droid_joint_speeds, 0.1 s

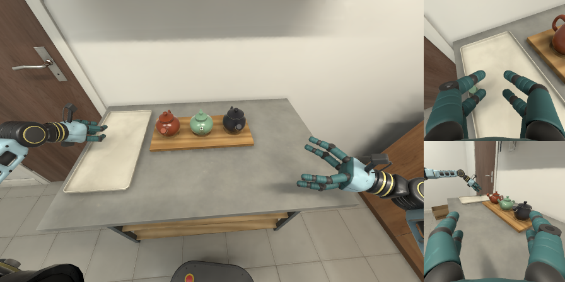R joints -23 42 24 118 127 -66 12, 406 -235 166, 39 92 -8, 92 -38 8, 112, tips 19 -66 131, 19 66 131, -19 66 131, -19 -66 131. L joints -19 67 22 102 73 -46 77, 535 489 98, 75 -8 -65, -20 -97 -11, 29, tips 19 23 131, 19 -22 131, -19 -23 131, -19 23 131. Torso joints 612. Base. Camera 130 8 531, 67 6 -74, 9 -100 0

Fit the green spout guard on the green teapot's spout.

[0.00, 0.00, 0.00, 0.00, 0.00, 0.00, 0.00, 0.00, 0.000, 0.000, 0.000, 0.000, 0.000, 0.000, 0.000, 0.000, 0.000, 0.000, 0.000, 0.000, 0.88, 0.17, -0.92, -0.65, 0.03, 0.09, 0.33, 0.74, 0.000, 0.000, 0.000, 0.000, 0.000, 0.000, 0.000, 0.000, 0.000, 0.000, 0.000, 0.000, 0.000, 0.000, 0.000, 0.00]
